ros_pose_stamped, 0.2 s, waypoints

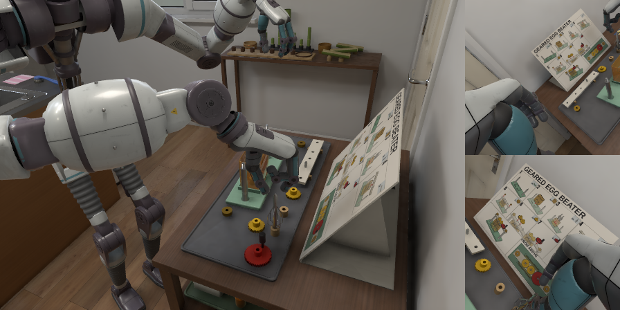R 766 59 154, 5 4 -100, 75 65 6, 10, tips 21 36 153, 23 79 155, 9 54 92. L 419 529 289, 0 0 -100, -100 0 0, 52, tips 21 -22 153, 33 -94 154, 9 -94 154. Base. Camera 1102 -402 605, -59 60 -54, 74 67 -6
right_pose: {position: {x: 0.7664, y: 0.0593, z: 0.1537}, orientation: {x: 0.415, y: 0.909, z: 0.029, w: 0.013}}
right_gripper: {position: 0.0096}
right_thumb: {thumb_x: 0.0213, thumb_y: 0.0365, thumb_z: 0.1531}
right_index: {index_x: 0.0232, index_y: 0.0792, index_z: 0.1545}
right_middle: {middle_x: 0.0085, middle_y: 0.0538, middle_z: 0.0922}
left_pose: {position: {x: 0.4195, y: 0.5294, z: 0.2892}, orientation: {x: 0.707, y: -0.707, z: 0.000, w: 0.000}}
left_gripper: {position: 0.0515}
left_thumb: {thumb_x: 0.0214, thumb_y: -0.0219, thumb_z: 0.1531}
left_index: {index_x: 0.0335, index_y: -0.0938, index_z: 0.1543}
left_middle: {middle_x: 0.0087, middle_y: -0.0939, middle_z: 0.1543}
base: {forward: 0.0000, left: 0.0000, turn_left: 0.000}

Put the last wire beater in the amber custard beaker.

right_pose: {position: {x: 0.7665, y: 0.0593, z: 0.1347}, orientation: {x: 0.415, y: 0.909, z: 0.029, w: 0.013}}
right_gripper: {position: 0.0071}
right_thumb: {thumb_x: 0.0213, thumb_y: 0.0395, thumb_z: 0.1531}
right_index: {index_x: 0.0233, index_y: 0.0772, index_z: 0.1545}
right_middle: {middle_x: 0.0085, middle_y: 0.0539, middle_z: 0.0924}
left_pose: {position: {x: 0.4194, y: 0.5294, z: 0.2893}, orientation: {x: 0.707, y: -0.707, z: 0.000, w: 0.000}}
left_gripper: {position: 0.0517}
left_thumb: {thumb_x: 0.0216, thumb_y: -0.0214, thumb_z: 0.1532}
left_index: {index_x: 0.0334, index_y: -0.0936, index_z: 0.1548}
left_middle: {middle_x: 0.0087, middle_y: -0.0937, middle_z: 0.1545}
base: {forward: 0.0000, left: 0.0002, turn_left: 0.000}
